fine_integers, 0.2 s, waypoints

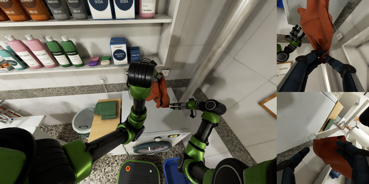R 511 -219 1107, 21 88 -42, -65 45 62, 70, tips 0 -44 146, 12 43 146, -12 43 147. L 522 -66 1361, 52 -52 -68, 83 48 28, 0, tips 0 8 143, 12 -2 146, -12 -2 146. Base. Head 5 48. Camera 113 5 1674, 66 6 -75, 9 -100 0
51059,-21860,110736,-6578,21746,12524,6957,0,-4393,14572,1152,4257,14639,-1152,4292,14661,52196,-6599,136129,12841,19387,-1979,0,0,812,14310,1151,-249,14579,-1151,-234,14639,0,0,0,857,8390

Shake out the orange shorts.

51462,-21348,110202,-6885,21377,13446,7039,0,-4472,14570,1151,4344,14676,-1151,4342,14661,52164,-6596,136166,12832,19375,-1981,0,0,-1907,12596,1151,2002,13215,-1152,2279,13120,0,-11,-2,853,8387
